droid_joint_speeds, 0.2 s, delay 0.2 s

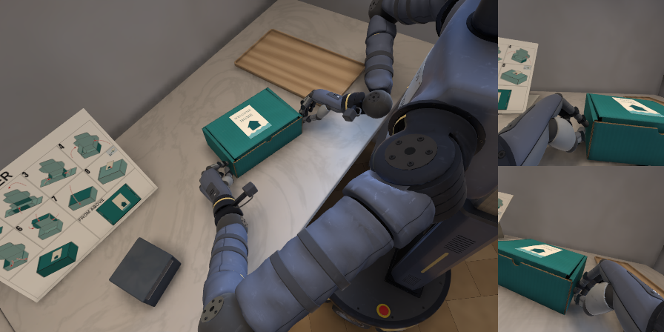R joints 51 37 -117 132 -33 -101 134, 381 -81 52, 53 31 -79, 84 -35 42, 0, tips 14 40 123, 21 49 124, 4 50 124, -12 51 122, -27 53 109. L joints 64 64 -113 104 86 30 27, 498 178 58, 23 -78 -58, -92 2 -40, 0, tips 10 -41 120, 22 -51 126, 6 -45 63, -10 -43 56, -22 -42 51. Torso joints 685. Base. Camera 115 508 811, 36 -40 -84, -86 -50 -13

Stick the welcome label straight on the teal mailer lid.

[0.00, 0.00, 0.00, 0.00, 0.00, 0.00, 0.00, 1.00, 0.000, 0.005, 0.001, 0.000, 0.000, 0.000, 0.000, 0.000, 0.000, 0.000, 0.000, 0.000, 0.000, 0.000, 0.000, 0.00, 0.00, 0.00, 0.00, 0.01, 0.00, -0.01, 0.99, 0.021, -0.111, -0.070, 0.020, 0.114, -0.088, 0.000, 0.000, 0.000, -0.002, -0.004, -0.008, 0.000, 0.000, 0.000, 0.000, 0.000, 0.000, 0.00]
